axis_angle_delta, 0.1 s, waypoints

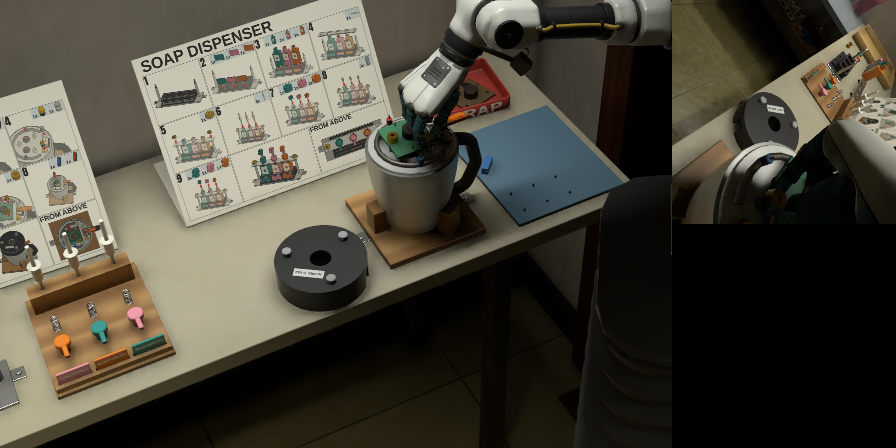R 413 -347 1002, 12 -11 -99, 62 78 -1, 3, tips 14 33 124, 16 60 124, 7 43 67, -10 40 60, -21 40 54. Base. Camera 202 1000 2150, 19 -69 -70, -98 -20 -7

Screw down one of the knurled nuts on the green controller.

position: 0.0 0.1 0.0; rotation: 0.00 -0.02 -1.00 22.7; gripper: 0.0; thumb: 0.4 1.2 -0.4; index: 0.2 -1.0 -0.3; middle: 0.0 0.0 -0.3; ring: 0.0 0.1 -0.2; little: 0.0 0.0 -0.1
base: 0.0 0.0 0.0
